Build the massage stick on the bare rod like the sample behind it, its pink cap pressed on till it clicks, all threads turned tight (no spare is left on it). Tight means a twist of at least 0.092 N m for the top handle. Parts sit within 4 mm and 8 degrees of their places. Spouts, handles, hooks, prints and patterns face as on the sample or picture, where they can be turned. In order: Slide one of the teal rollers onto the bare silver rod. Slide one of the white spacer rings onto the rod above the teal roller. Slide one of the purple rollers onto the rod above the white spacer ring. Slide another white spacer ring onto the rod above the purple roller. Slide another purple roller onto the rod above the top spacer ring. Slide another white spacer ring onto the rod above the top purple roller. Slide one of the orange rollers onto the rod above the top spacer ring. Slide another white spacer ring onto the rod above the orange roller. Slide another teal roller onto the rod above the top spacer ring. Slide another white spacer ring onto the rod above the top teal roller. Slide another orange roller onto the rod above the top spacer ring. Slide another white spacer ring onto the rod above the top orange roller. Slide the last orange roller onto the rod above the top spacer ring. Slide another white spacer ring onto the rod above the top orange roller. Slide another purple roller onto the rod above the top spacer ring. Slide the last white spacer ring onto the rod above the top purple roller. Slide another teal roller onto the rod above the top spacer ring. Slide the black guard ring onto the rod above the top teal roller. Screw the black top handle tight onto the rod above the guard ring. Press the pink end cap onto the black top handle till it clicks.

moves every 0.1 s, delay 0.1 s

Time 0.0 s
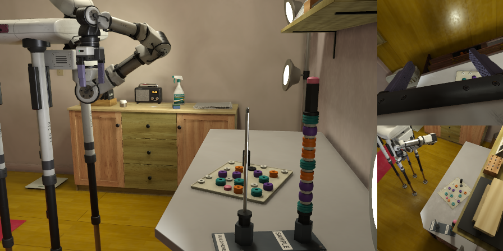C512 R414531569500600500530500595110e468496638

hold
R500498500
R500492500e500492500
R500488500e500487500
R500489500e500488500
R500496500
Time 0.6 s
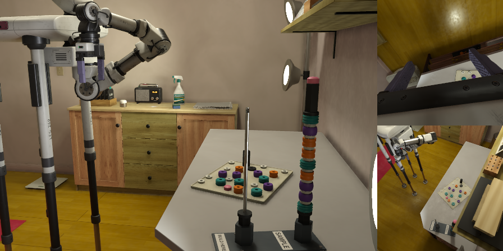C512 R414528569500600500530500595110e468493638

hold
hold
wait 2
B500499500
B501496502
B503492503
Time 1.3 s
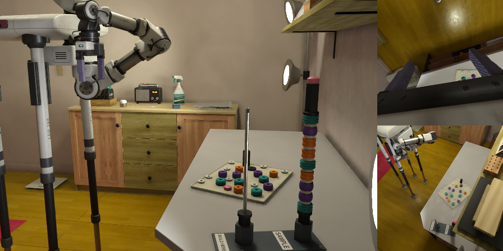C512 R414527569500600500530500595110e468492638

B504488505
B505484506
B506481507
B507478508
B508475510
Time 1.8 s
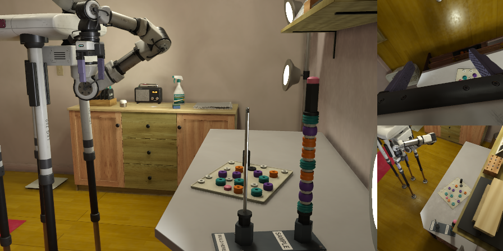C512 R416527563500600500528500596110e468492634

B509471512
B510468513
B511466513
B512464514
B513462515
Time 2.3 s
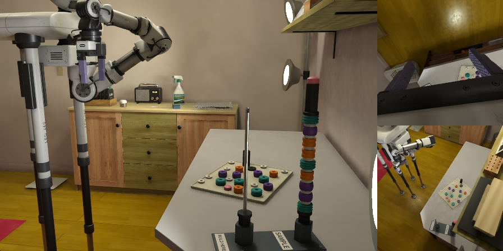C512 R420527550500600500524500597110e470492623

B514460516
B514458516
B514457516
B514457517
B514456517
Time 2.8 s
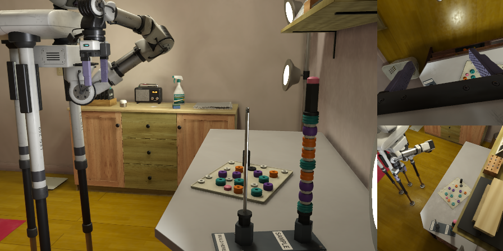C512 R428527532500600500518500598110e472492608

B515456517
B515456517
B514456518
B514456517
B514458516
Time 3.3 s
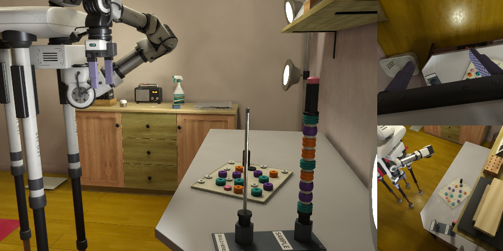C512 R437527513500600500512500599110e476492592

B514460516
B513461516
B512463515
B511465513
B510468512
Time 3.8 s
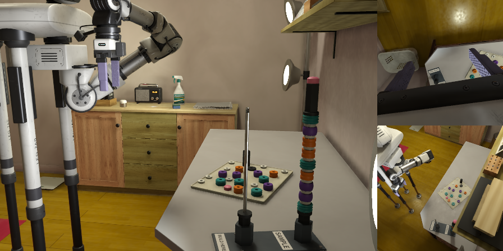C512 R447527495500600500505500600110e482492575

B510470512
B509473511
B508476509
B506480507
B505484506
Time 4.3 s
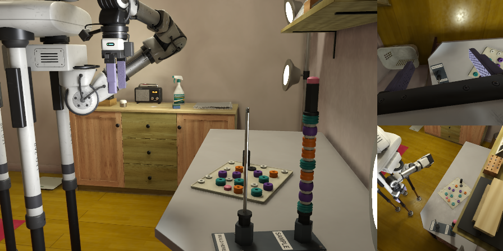C512 R454527485500600500501500600110e485492567

B504487505
B503490504
B502494503
hold
hold
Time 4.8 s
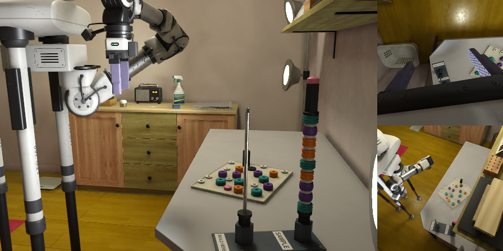C512 R457527480500600500500500600110e487492563

hold
hold
R501501500500499500460
R504503502499495501460e505509502
R508506505498490501460e510519506
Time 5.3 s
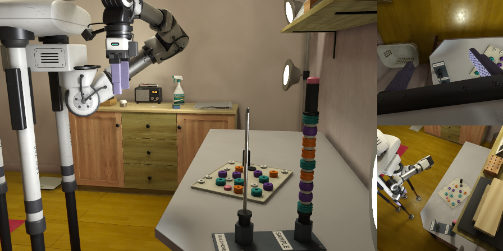C512 R457527480500600500499500600110e486492563

R515512509496482502460e505519519
R521517512495474503460
R525519514493470504473
R526520514493469504500
R527520514493468504500
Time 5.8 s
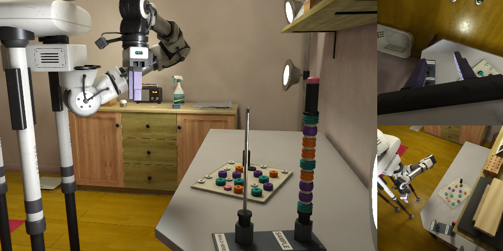C512 R467535486497599489457508590046e486503580

R527519514493468504500
R527519515494468504500
R527520515494468504500
R527520514493468504500
R527520514493468503500
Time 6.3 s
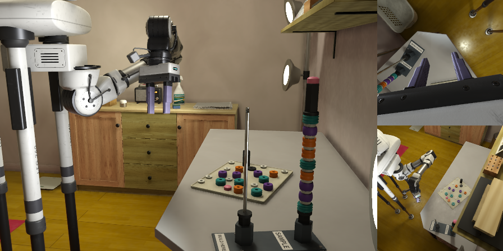C512 R481545493499597477416512553046e479508595

R528519515493468503500
R528519515493468504500
R528520515493468504500
R528520515494469504500
R528519516494469504500
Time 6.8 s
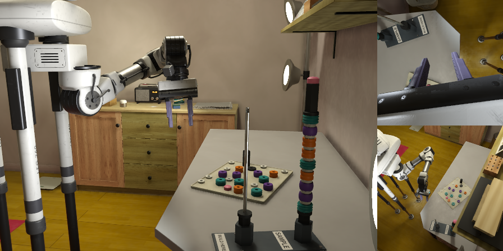C512 R496556501509594466400508494046e469513608

R529520517493469503500
R534523519493475499500
R539527521493482496500
R544530524492486493500
R548532527492487492500
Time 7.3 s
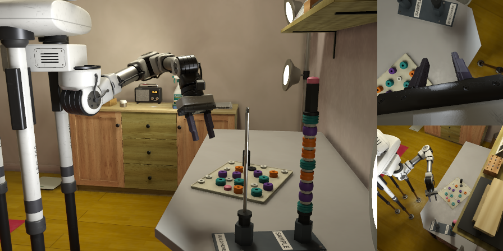C512 R514568510525589462415501447046e461517615

R549533528492486492500
R549534527492486491500
R549533528492486491500
R548533528492486491500
R545532526492486491500
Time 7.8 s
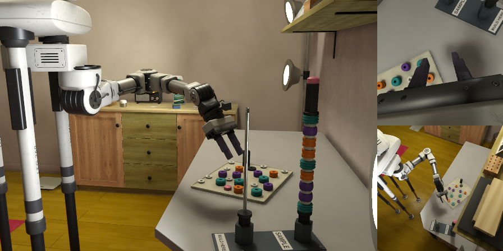C512 R540586525547578458432502427046e457534621

R539531523492487491500
R528531517495491494500
R518530510
R509524505
R504517502
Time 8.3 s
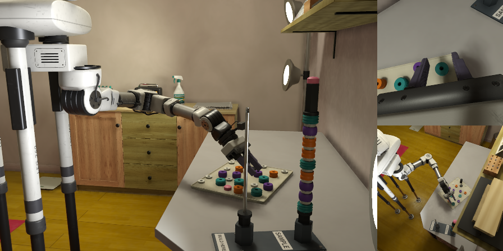C512 R558604535563567460446500416046e456555621

R501511501
R500507500
hold
hold
hold
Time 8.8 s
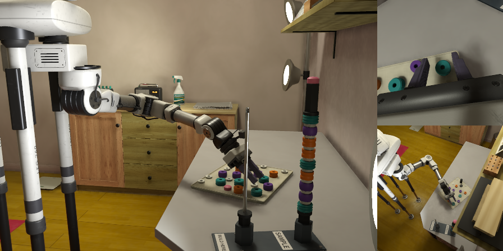C512 R559609536563567460447500415046e456558620

R500506500
R500513500
R500519501
R500521501
R500519500
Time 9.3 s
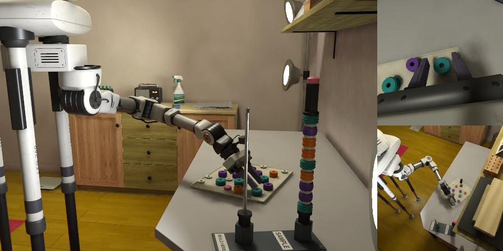C512 R559615536563567460447500416046e455561620

R500515500
R500509500
R500505500500500500460
R500502500500500500460
R500500500500500500460
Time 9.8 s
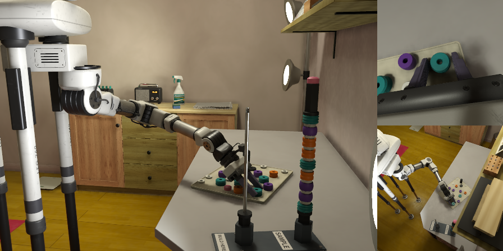C512 R559621536563567460446500416046e455566619

hold
hold
R500500500500500500463
R500499500
R500494500e502493501
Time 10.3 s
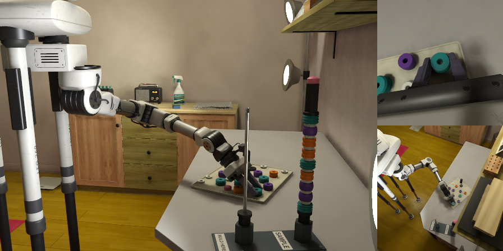C512 R559621536563567460446500416036e455566619

R500485500e502487503
R499472499e502481504
R498461497500501500500
R494455490500505500500
R490452482500509500500
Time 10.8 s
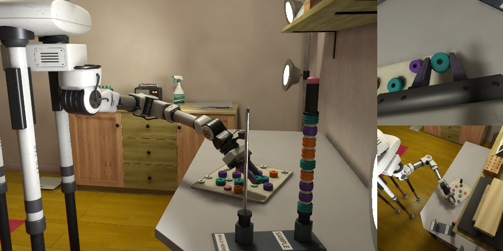C512 R558604534562567459444501417036e456554621

R485449473499513500500
R480447467499516501500
R478447464500517500500
R478447464500517500500
R479447465499517500500
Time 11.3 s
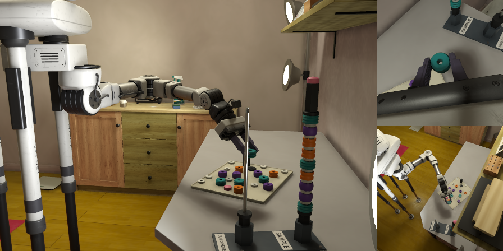C512 R547576517548567443423500436036e460536620

R478447465499516500500
R479447466500512500500
R480447466500507500500
R480447466500504500500
R480447466500504500500
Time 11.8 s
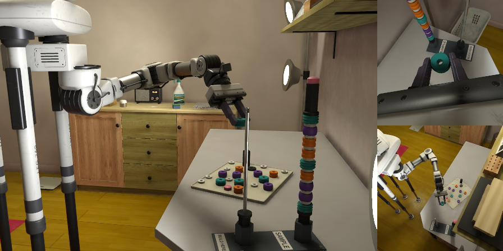C512 R537550501537567435413500451036e465526615

R480448467499505501500
R482451467499504501500
R489463468500503500500
R497476469500502499500
R502488475
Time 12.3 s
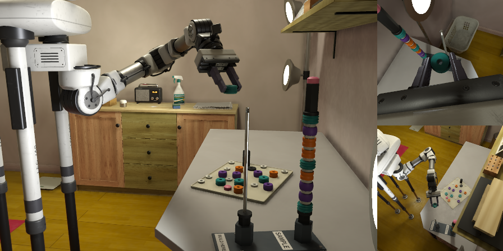C512 R528525481532567433410500457036e474508601

R505497483
R505501490
R503501494
hold
hold
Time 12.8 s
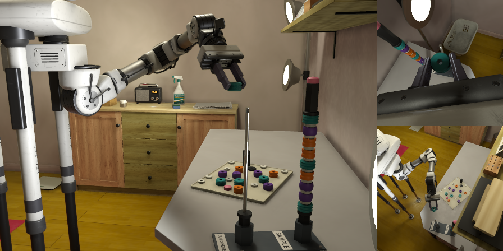C512 R530524475532567433410500457036e477506597

hold
hold
R503503494
R505505488
R508508481
R510510477e517506480
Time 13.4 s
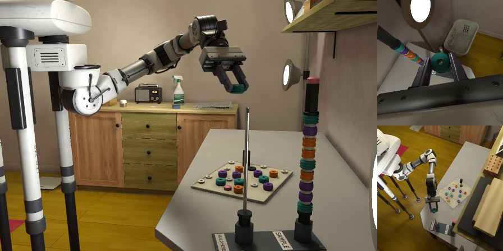C512 R532526471532567433409500457036e480506593

R511511475e521514478
R511511477
R507510485500500500500
R503509493
R501508498
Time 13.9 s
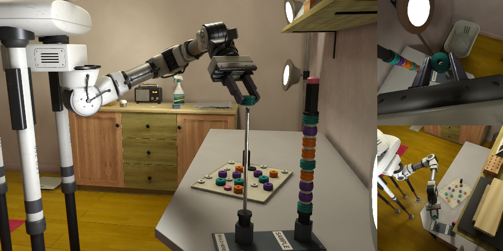C512 R536532461532567433409500458036e487510585

R500510500
R500515500
R500521500
R500532500
R500542500
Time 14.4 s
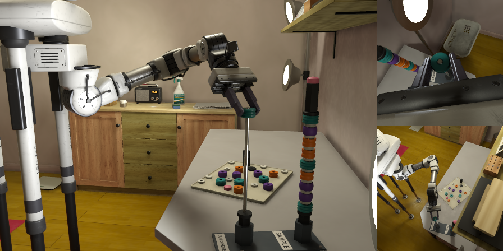C512 R536540461532567433409500458036e488513585

R499548500
R500548501
R500548501
R500549500
R500549500
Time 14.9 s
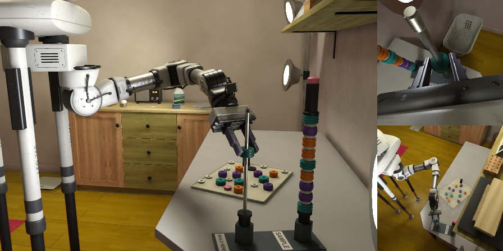C512 R536566461531567432409500458036e489523587

R500548500
R499548500
R499547500
R500540500
R500532500
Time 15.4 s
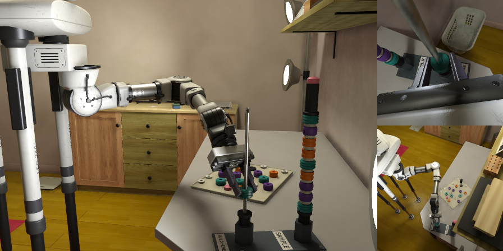C512 R536592461531567432409500458036e491537587

R500522500
R500514500
R500508501
R500505500500500500518
hold
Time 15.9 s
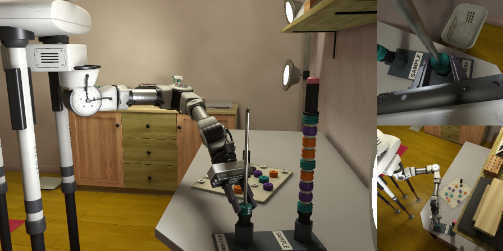C512 R536601461532566432409500458036e492545586

R500503500
hold
hold
hold
hold
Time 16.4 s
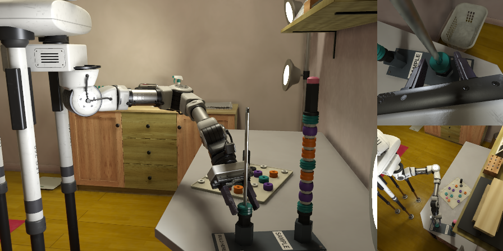C512 R536601461531567432409500458054e492546586

hold
R498498506
R494497513
R489495525
R487495535500500500481e480490530
R492495544500497500500e474487536
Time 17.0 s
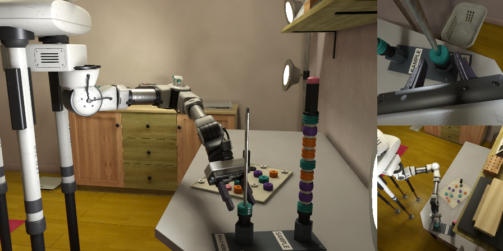C512 R533600467532567432409500458054e488544592

R499497550500493500500
R511500556500489501500
R521503560500486501500
R525504561500484500500e468499528
R525504562500483500500
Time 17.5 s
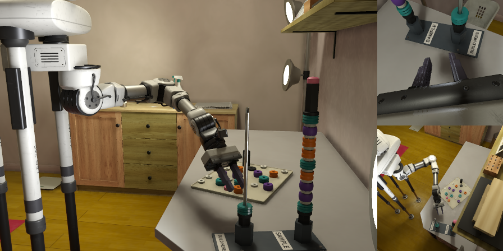C512 R536599495541567438417500444035e472542611

R525503563501484500500
R525503563501484500500
R525503562500484500500e475500515
R525503562500484500500
R524504561500483500500
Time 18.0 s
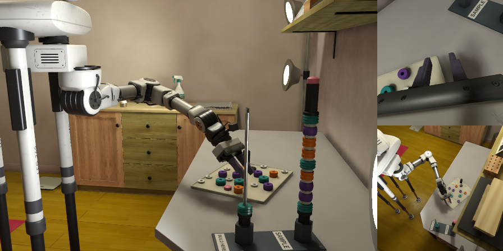C512 R550601529558567453438500422035e456542622

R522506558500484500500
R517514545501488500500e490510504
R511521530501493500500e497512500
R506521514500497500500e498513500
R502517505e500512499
